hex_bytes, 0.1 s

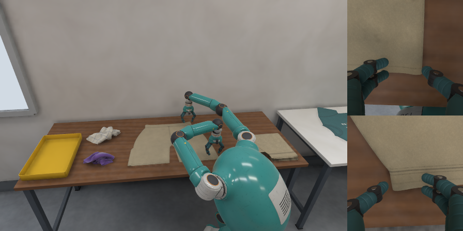R 123 1031 1617, 0 100 0, -99 0 -10, 54, tips 0 -36 146, 12 35 147, -12 35 147. L 280 1029 1205, 0 100 0, 99 0 11, 54, tips 0 36 145, 12 -35 147, -12 -35 147. Base. Camera 1877, 0 52 85, 100 0 0

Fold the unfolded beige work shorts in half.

80080080080080080091480080080080080080080080080080080080080080080090F800800800800800800800800800800800800
